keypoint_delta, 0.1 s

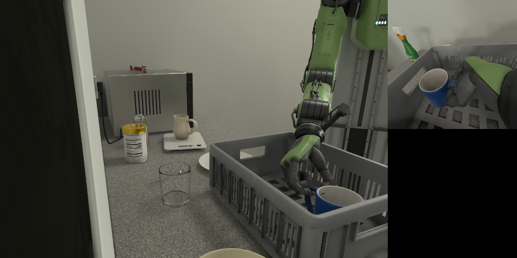R 252 279 464, 22 75 -62, -94 0 -34, 17, tips 17 24 107, 17 69 108, 6 43 74, -10 40 66. Camera 362, 0 27 96, 100 1 0

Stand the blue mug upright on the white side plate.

R500501500493499497507499503t500504500i500495500m500500500r500500500
